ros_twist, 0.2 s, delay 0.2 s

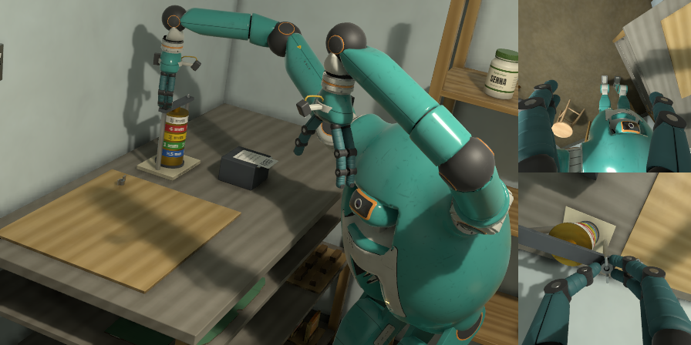R 307 -712 1022, 0 1 -100, 56 83 0, 12, tips 0 -14 145, 12 14 146, -12 16 146. L 423 121 1205, 0 0 -100, 0 -100 0, 126, tips 0 75 145, 12 -74 147, -12 -74 147. Base. Camera 1378 1222 1774, -55 -74 -39, -83 53 15

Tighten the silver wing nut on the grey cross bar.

right_twist: {linear: {x: -0.001, y: 0.003, z: 0.001}, angular: {x: -0.05, y: 0.00, z: -0.96}}
right_gripper: {position: 0.010}
right_thumb: {thumb_x: 0.000, thumb_y: 0.000, thumb_z: 0.000}
right_index: {index_x: 0.000, index_y: -0.010, index_z: 0.000}
right_middle: {middle_x: 0.000, middle_y: 0.023, middle_z: 0.001}
left_twist: {linear: {x: 0.000, y: 0.000, z: 0.000}, angular: {x: 0.00, y: 0.00, z: 0.00}}
left_gripper: {position: 0.126}
left_thumb: {thumb_x: 0.000, thumb_y: 0.000, thumb_z: 0.000}
left_index: {index_x: 0.000, index_y: 0.000, index_z: 0.000}
left_middle: {middle_x: 0.000, middle_y: 0.000, middle_z: 0.000}
cmd_vel: {linear: {x: 0.000, y: 0.000}, angular: {z: 0.00}}
